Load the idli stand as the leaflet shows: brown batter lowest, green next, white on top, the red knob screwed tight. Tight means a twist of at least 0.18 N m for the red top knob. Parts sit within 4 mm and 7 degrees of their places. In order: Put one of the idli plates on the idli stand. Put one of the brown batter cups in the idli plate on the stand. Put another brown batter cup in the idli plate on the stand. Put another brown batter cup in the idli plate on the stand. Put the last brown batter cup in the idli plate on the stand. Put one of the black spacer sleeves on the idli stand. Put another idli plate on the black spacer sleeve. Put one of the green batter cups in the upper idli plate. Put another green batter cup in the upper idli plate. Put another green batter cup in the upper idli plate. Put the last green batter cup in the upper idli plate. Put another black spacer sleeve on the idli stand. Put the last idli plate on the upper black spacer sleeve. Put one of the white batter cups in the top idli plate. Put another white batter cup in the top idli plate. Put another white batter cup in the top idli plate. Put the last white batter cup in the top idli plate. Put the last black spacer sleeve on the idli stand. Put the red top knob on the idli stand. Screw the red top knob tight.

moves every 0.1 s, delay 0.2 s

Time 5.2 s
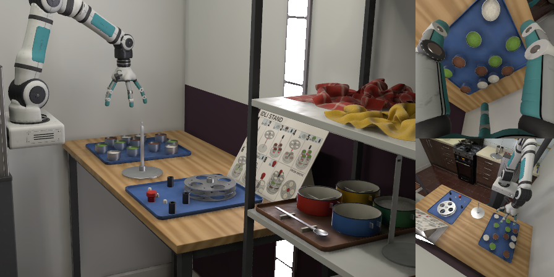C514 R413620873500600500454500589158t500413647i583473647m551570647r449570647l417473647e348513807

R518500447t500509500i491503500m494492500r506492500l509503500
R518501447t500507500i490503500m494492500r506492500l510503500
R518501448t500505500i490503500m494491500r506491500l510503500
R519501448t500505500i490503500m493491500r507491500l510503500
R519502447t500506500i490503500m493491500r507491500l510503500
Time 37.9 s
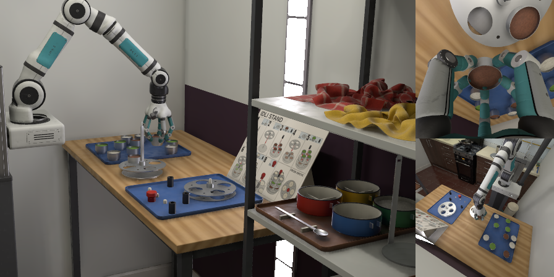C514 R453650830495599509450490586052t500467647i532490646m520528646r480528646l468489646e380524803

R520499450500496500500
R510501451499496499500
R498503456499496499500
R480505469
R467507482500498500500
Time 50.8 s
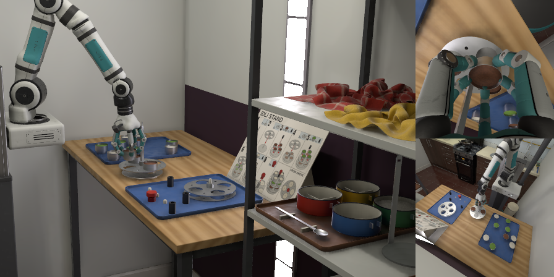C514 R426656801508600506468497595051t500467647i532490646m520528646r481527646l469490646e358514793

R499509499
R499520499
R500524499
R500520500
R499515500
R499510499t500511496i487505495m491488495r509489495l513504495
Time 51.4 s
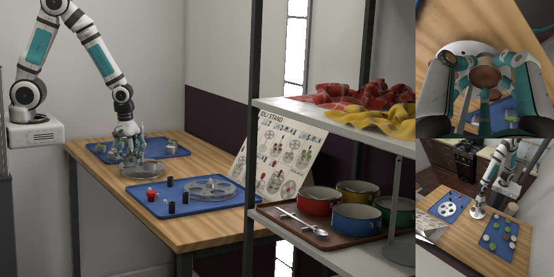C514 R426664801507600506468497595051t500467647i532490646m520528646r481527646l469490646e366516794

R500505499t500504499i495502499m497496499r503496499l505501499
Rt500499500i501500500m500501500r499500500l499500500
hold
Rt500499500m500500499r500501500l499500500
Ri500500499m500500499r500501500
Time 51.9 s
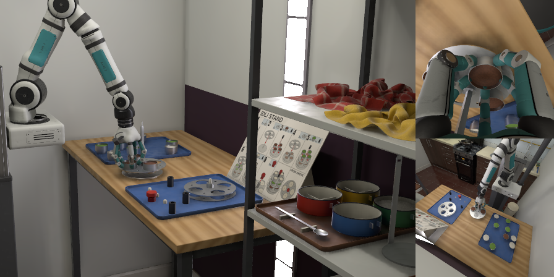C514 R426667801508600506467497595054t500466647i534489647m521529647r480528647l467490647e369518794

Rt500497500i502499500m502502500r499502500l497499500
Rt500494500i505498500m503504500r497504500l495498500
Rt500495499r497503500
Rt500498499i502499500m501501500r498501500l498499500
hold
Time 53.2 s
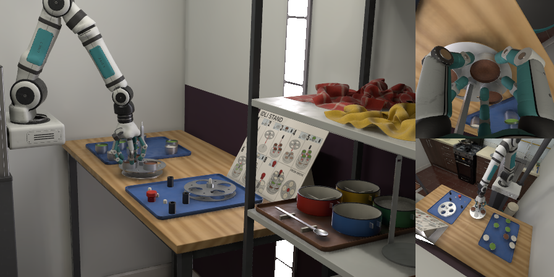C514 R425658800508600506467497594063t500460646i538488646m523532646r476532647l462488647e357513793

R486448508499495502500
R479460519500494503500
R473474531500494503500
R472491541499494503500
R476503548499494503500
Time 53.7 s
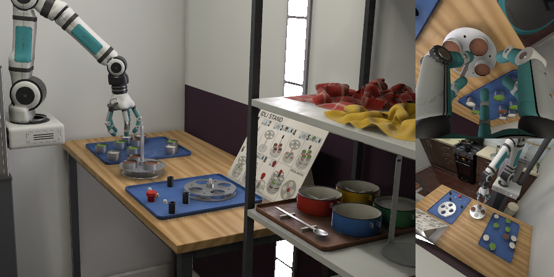C514 R417633806506600505460497592067t500458646i540488646m524534646r475534647l461487647e331510791

R484511552500494503500
R490514554500493503500
R497515555500493503500
R501515556500493503500
R505516556500493503500
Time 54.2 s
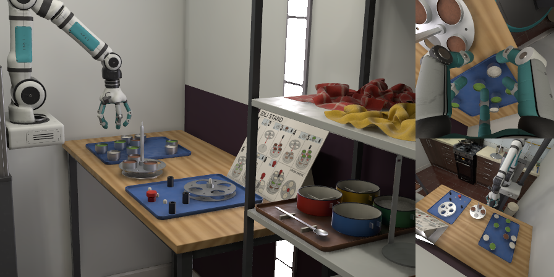C514 R407636832501600503450498586067t500458646i540488646m524534646r475534647l461487647e338510794

R508515555500493502500
R510515554500494502500
R511515554500494502500
R512515554500493502500
R513515554499493502500
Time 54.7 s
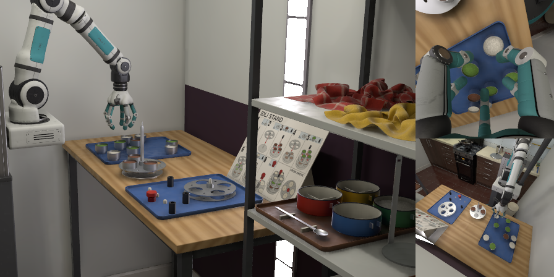C514 R410644861497600500440498580067t500458646i540488646m524534646r475534647l461487647e356516812

R514515553499494502500
R514516552500494502500
R512516549500495501500
R511516546500495501500
R508515539500496501500
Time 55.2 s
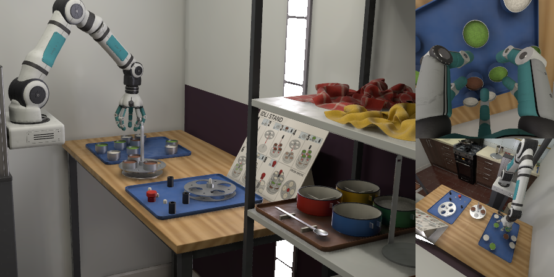C514 R417652890493600497431497572067t500458646i540488646m524534646r475534647l461487647e369529833

R505514530500497500500
R502512518
R501509509501499500500
R500504503
hold
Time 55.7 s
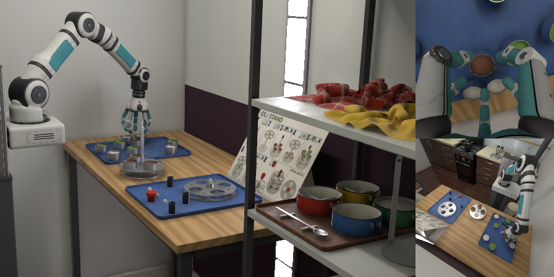C514 R420660906492600495427498569067t500458646i540488646m524534646r475534647l461487647e374539843

R499499499
hold
R499501499
R500509499
R500518498
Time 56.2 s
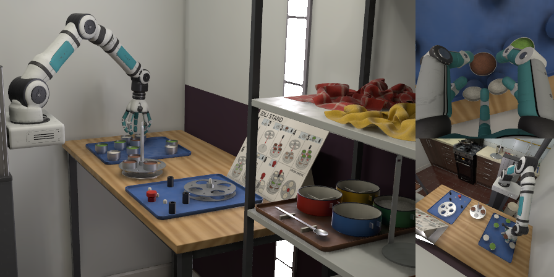C514 R420661907492600495427497568067t500458646i540488646m524534646r475534647l461487647e374540844

R500521498
R499518499t500501500i499500500m499499500r502498500l502501500
R499514499t500504500i496501500m497496500r503495500l505502500
R499509498r503495500
R500504498t500504500i496501500m497496500r503495500l505501500
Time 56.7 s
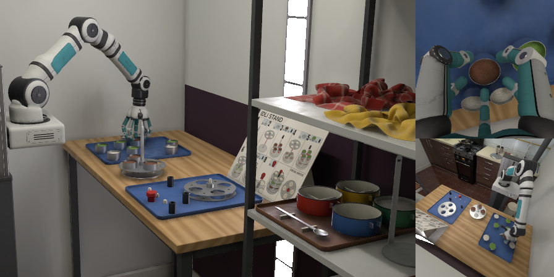C514 R420670907492600495427497568066t500459646i539488646m524533646r476533647l461488647e377544847

Rt500504500i496501500m497496500r504495500l505501500
Rt500504500i496501500m497496500l505501500
R499499499t500504500i496501500m501500500r501499499l500501500
Rt500502499i496501498m497496498r504495497l505502498
Rt500507497i489503496m493490495r508489495l512504495
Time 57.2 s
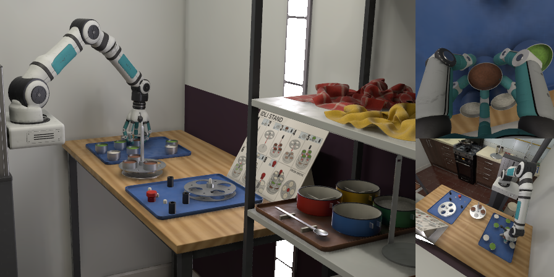C514 R420672907492600495427497568054t500465647i534489647m521529647r480528647l467489647e377545847

Rt500511495i483506493m488484492r512484492l518506492
Rt500512495i482506493r512484492l518506492
hold
R499498498i483506493
hold
hold
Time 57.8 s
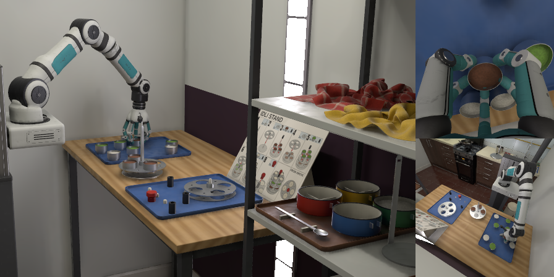C514 R420672907492600495427497568051t500466646i533489646m520527646r481526646l468489646e377545847

hold
R503488490
R507478479500499500500
R513475466
R518480456500498500500
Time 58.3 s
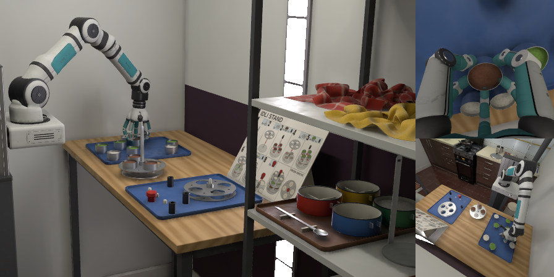C514 R422668903492600495427497568051t500466646i533489646m520527646r481526646l468489646e376541844

R522485451500497500500
R523488450
R523490449499498500500
R522491449499497500500
R522491449500497500500
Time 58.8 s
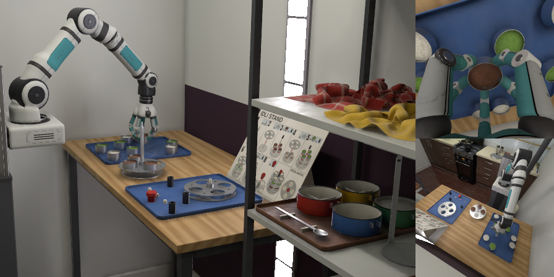C514 R433660879492600495424497565051t500466646i533489646m520527646r481526646l469489646e379533830

R521492449500497500500
R520493448499497500500
R519494448499497500500
R517494447
R513495446500498499500
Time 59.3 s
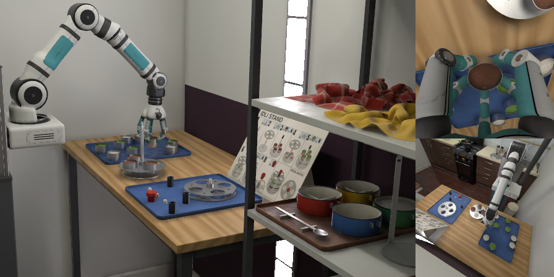C514 R445657852492600495420497561051t500466646i533489646m520527646r481526646l469489646e381529817

R508496447500497499500
R504497451
R500498459499499500500
R498499467499499500500
R498499476
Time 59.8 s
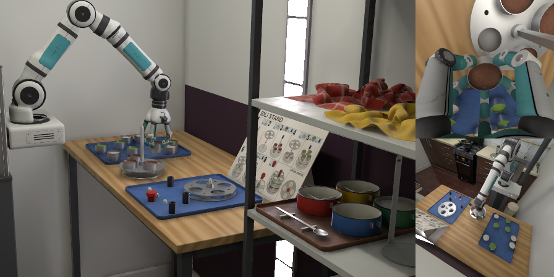C514 R450656826493600495419497558051t500466646i533489646m520527646r481526646l469489646e381525806

R498499484
R499499492
R499499497
hold
hold
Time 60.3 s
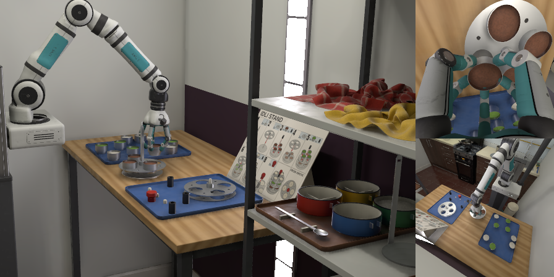C514 R449656818493600494418497557051t500466646i533489646m520527646r481526646l469489646e381525803

R499510500
R500520500
R500524499
R500520499
R499515499
R499510499t500509497i487505495m492489495r508488495l513505495
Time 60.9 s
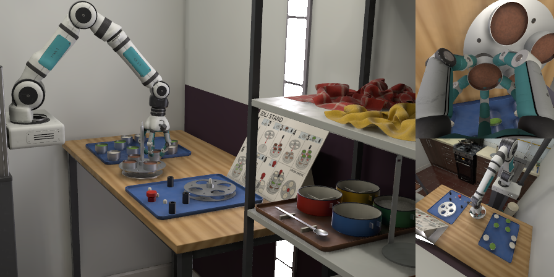C514 R449664818492600494418497557051t500466646i533489646m520527646r481526646l469489646e386528805

R499505499t500503499i495502499m497496499r503496499l505502499
Rt500499500i501500500m501500500r500501500l499500500
R499500500
Rt500499500m500500499r500500499
Ri501500500m500501500r499500500l499500500
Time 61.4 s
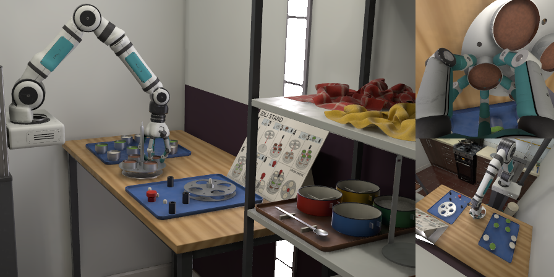C514 R449668818493600494418497557054t500464646i534489646m521529646r480528647l467489647e387530805

Rt500498500i502499500m501502500r499502500l498499500
Rr498502500
Rr499501500
Rm501501500r498503500l498499500
Rt500499500m501501500l498500500
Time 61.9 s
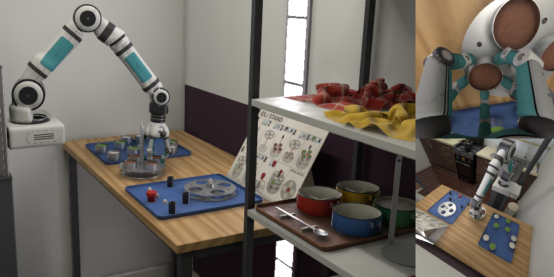C514 R449668819493600494418497557059t500462646i537488646m522530646r478529646l465488646e388530805

Rl498500500
hold
hold
R501487499
R505475498500501500500
R516472493501505499500
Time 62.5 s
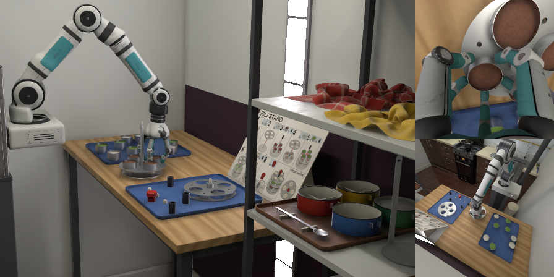C514 R449668819492600494418497557062t500461646i537488646m523531646r477532647l463488646e387529805

R526477485501508499500i499501500m500499500r501499500l501500500
R530485473501511499500t500504500i495502500m498497500r503496500l505502500
R528493463501512498500t500507500i492503500m495494500r505493500l508503500
R520499455501513497500t500510500i490503500m494492500r506491500l510503500
R511504450501513497500t500503500i499500499m499499500r501499499l501500499
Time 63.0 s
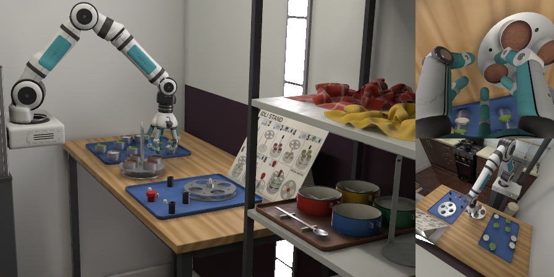C514 R461656811494600497426498568058t500463646i534489646m522530646r478530647l465489646e388529799

R505507449501513497500t500504499i494502498m497495498r504494498l507502498
R503508450501513497500t500500501i499500500m500499500r501499500l501500500
R502508454500512498500t500503501i497501501m498497501r502498501l503501501
R501507458500510498500t500503501i498501501r502498501l502501501
R500506465500507498500t500501500i499500500m499500500r501500500l501500500
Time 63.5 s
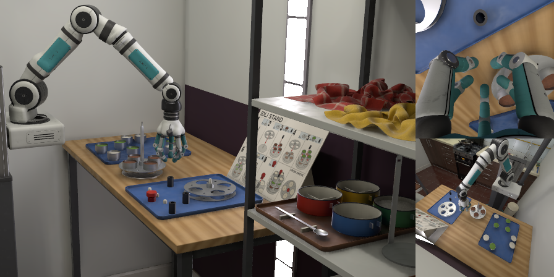C514 R467660785498600500445499583043t500470646i527491646m517524646r483523646l473491646e391531788

R500505472499506498500t500506498i492503497m495493497r505493497l508503497
R500504481t500502500i499500500m499499500r501499500l501500500
R500503488500502500500t500503499i496501499m498496499r502496499l504501499
R499501494t500499500i503499501m501501501r498502501l498499501
Rt500499500i502499501m501501501
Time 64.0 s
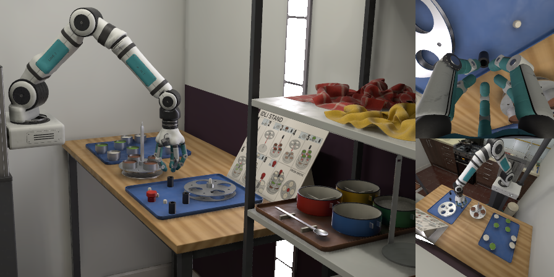C514 R468663770500600500454500589033t500475646i523493645m514520646r486519646l477492645e392533782

hold
Rt500499501
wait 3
R499499501
hold
hold
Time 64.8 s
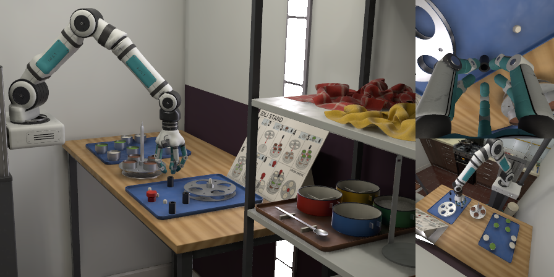C514 R467663769500600500455500589036t500474647i524492646m515521647r485521646l476492646e392533782

hold
R499508501
R500517501
R500520501
R500517500t500502500i499501500m499499500r501499500l500500501
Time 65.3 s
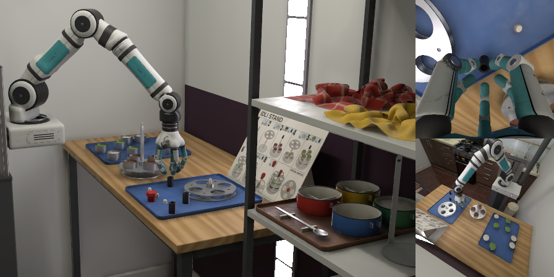C514 R468667769500600500455500589036t500474647i524492646m515521647r485521646l476492646e394535781

R499512500t500506500i496502500m497496500r503497500l503501501
R499508500l504502500
R499503500t500506500i495501500m497496500r502497500l505502500
Rt500506500i495501500m497496500r502496500l505502500
Rt500506500i495501500m497496500r502496500l505502500
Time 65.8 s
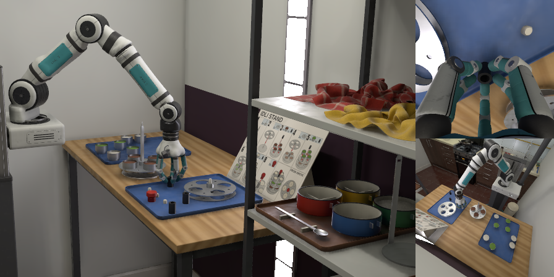C514 R468673770500600500455500589026t500480647i521493647m513517647r487518646l479493647e397538781

Rt500506500i495502500m497496500r503496500l505502500
Rt500500499i495502500m500500499r501500500l506502500
Rt500503498i499501499m498497498r501499499l502500499
R499498500t500507496i495502496m495493495r504494496l506502496
R499485500t500510496i490503494m492489494r507490495l510503494
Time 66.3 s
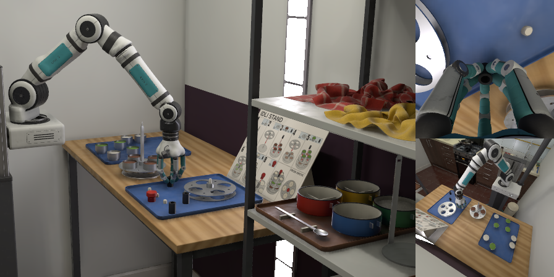C514 R468673769500600500455500589022t500483647i516495648m512516647r488516647l484495648e397538781

R498469501t500511495i488504493m491487492r508488493l512504493
R495456505500503499500
R491451510500507500500m491488493l512503493
R487452518500510500500
R482456524500512501500
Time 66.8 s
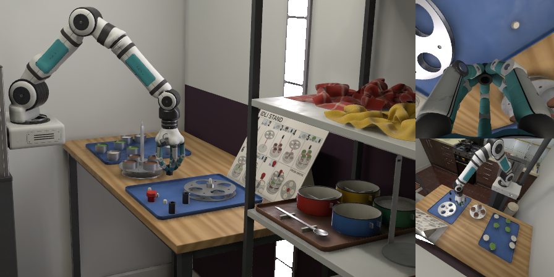C514 R466657771501600500459500591019t500485647i515494646m511515647r489515647l484496646e388529783

R478459528500513501500
R477461530500514500500
R476462531500515500500
R476462531501515501500
R477462531501515501500
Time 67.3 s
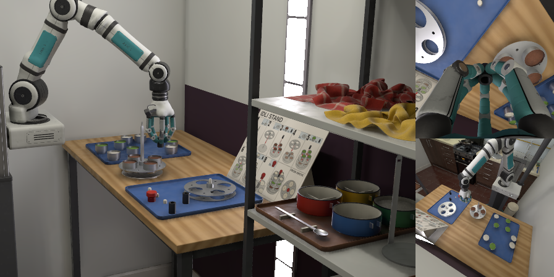C514 R455635786501600499483501599019t500485647i515494646m511515647r489515647l484496646e368517790

R477463531500514501500
R477467532500513500500i490505494l512502493
R477474531501511500500
R479486527501509501500
R482497523501507501500
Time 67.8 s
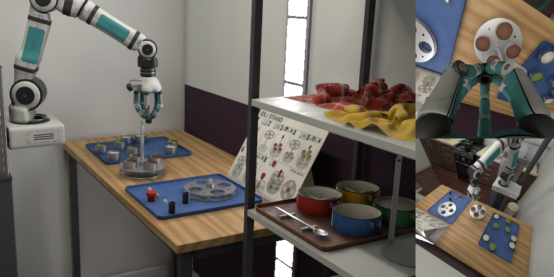C514 R443617803501600499508501600019t500485647i515495646m511515647r489515647l485495646e350512793

R489505514501504501500
R495508506501502500500
R499506501500501500500
hold
hold
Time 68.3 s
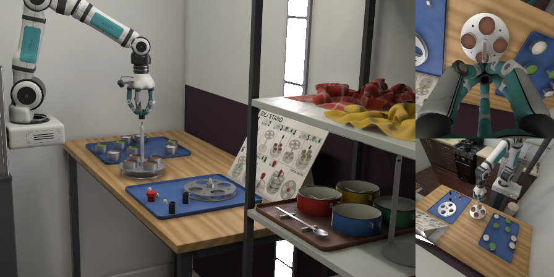C514 R437619810500600500515500599019t500485647i515495646m511515647r489515647l485495646e347511794

hold
hold
hold
R500500498
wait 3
R500505498i490506495l512502494
R500511497
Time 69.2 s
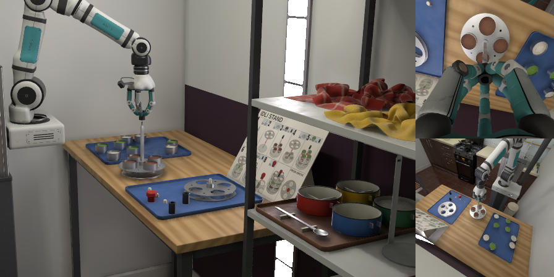C514 R437619810500600499515500599019t500485647i515495646m511515647r489515647l485495646e347511794

R499513498
R499513499
R500513499
R500515499501500500500
R499518499504500499500
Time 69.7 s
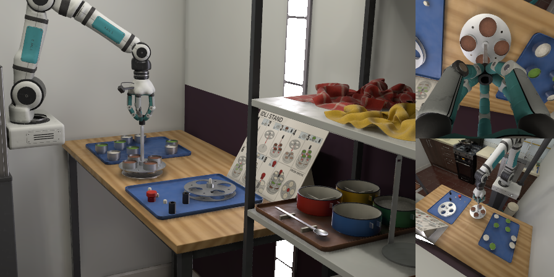C514 R438625809500600499515500599019t500485647i515495646m510515647r489515647l484495646e351512794

R499520498508500498500
R499520497511500498500
R499518497513500498500
R499516497514500497500
R499515497515500497500i490505494r509489492l512503493
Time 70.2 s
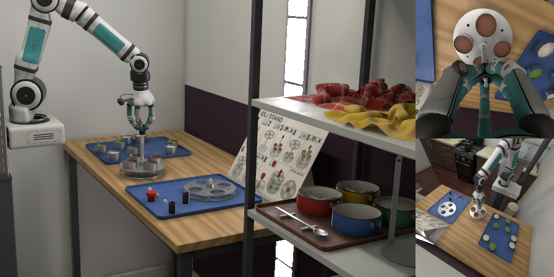C514 R437635809502599512515488598019t500485647i515495646m510515647r489515647l484495646e355513793

R499515497515500497500
R500517498515500497500
R500519499515500498500
R500521499514500498500t500507497i491502495m492485491l511502494
R500525500512500498500
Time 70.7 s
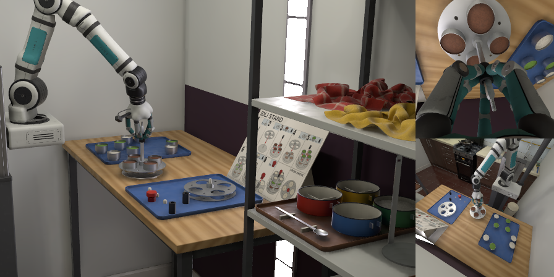C514 R437643808506592538514462591020t500487646i515497646m510517648r488517647l485497646e362515789

R500530501508500498500
R500530501504500499500t500505498r512487491l511500495
R500527502
R500521502m490483490
R500515502t500503499i493501497m492488492r509490493l508500496
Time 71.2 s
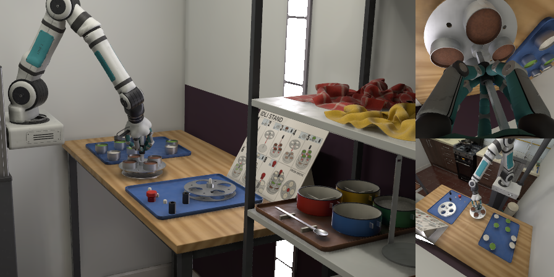C514 R437656808508586550513449585021t500488645i515497645m512518649r487517648l485498646e374520785

R500508502t500501500i498501499m497496498r503497498l503500499
Rt500499500i501500500m500501500r500501500l499500500
R500501502r500501500
Rt500499500m500500499r500501500l499500500
Rt500498500i501499499m500500499r500500499
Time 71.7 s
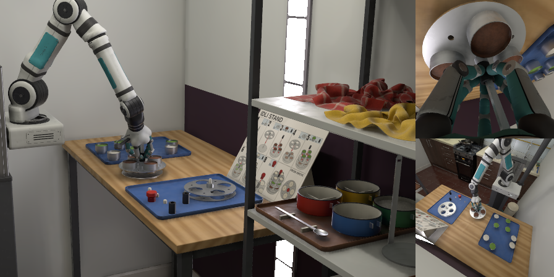C514 R437661808508586550513449585023t500487645i516497646m512519650r486518648l484498646e377522785

Rt500496500i503499500m502501499r499502499l497498500
Rt500490501i507497500m504504498r497505499l494497500
Rt500487501i509496501r496505499l492496500
Rt500490501i506496501m502501498r498503499l494496500
Rt500496501i502498501m500499499r501500500l497497501
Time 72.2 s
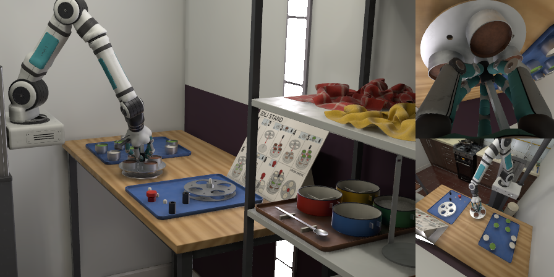C514 R438662808508586550513449585033t500480645i521495645m515522648r484521647l480496646e378522785

Rt500500501i500499501r502498500
hold
Rt500501500
hold
hold
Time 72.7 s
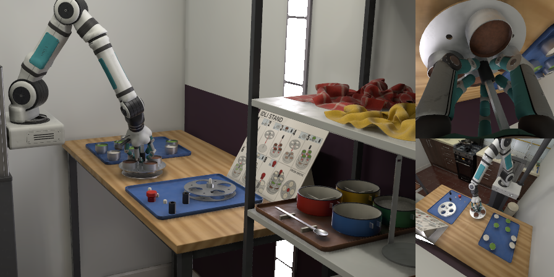C514 R438662808508586551513449585037t500474647i525492647m516522646r485521646l475492647e378522785

R498490495
R497482488
R496483473
R496490459t500499500i501499500r499501500l499499500
R502495451497502501500
R511499451493503502500
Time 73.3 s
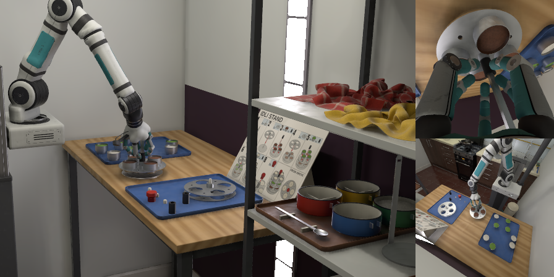C514 R437656798508586551513449585037t500474647i525492647m516522646r485521646l475492647e373520781

R522502456491504502500l499500500
R532503462490505502500
R539504467490505502500
R543504472489505502500
R545505476489505503500
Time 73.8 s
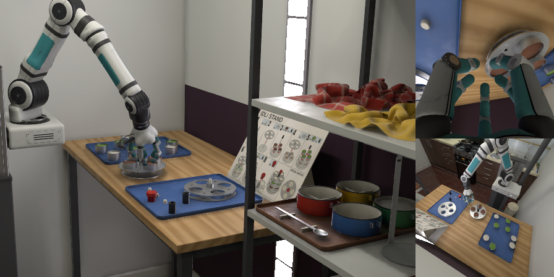C514 R450657775509593537521462590038t500473647i526491647m516522646r484522646l474492647e379524775

R546505478489505503500
R547505479489505503500
R548504481489505503500
R548504482490505503500
R547504483491505502500
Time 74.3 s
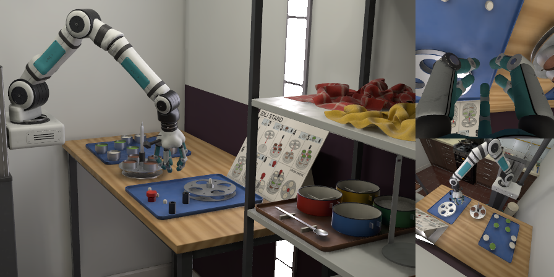C514 R475660763505598517531482593038t500473647i526491647m516522646r484522646l474492647e394536774

R544504484491505502500
R541504486492504502500
R534503489494503502500
R527502491495502501500
R519501494
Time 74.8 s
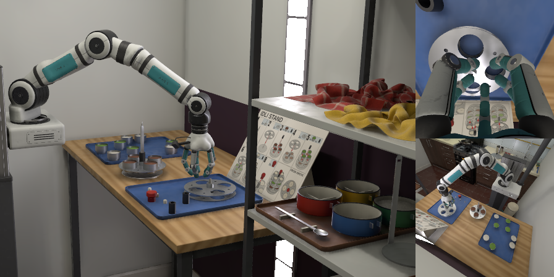C514 R498663755500600503539497592038t500473647i526491647m516522646r484522646l474492647e409555774

R512500497
R505499499499501500500
hold
hold
hold
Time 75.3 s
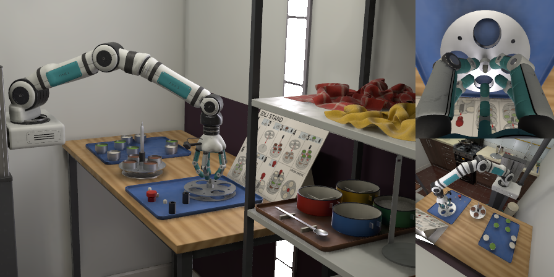C514 R505663753499600500540501592038t500473647i526491647m516522646r484522646l474492647e412562774

hold
hold
R498498501
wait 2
R499499501
hold
R499500501
R499506500
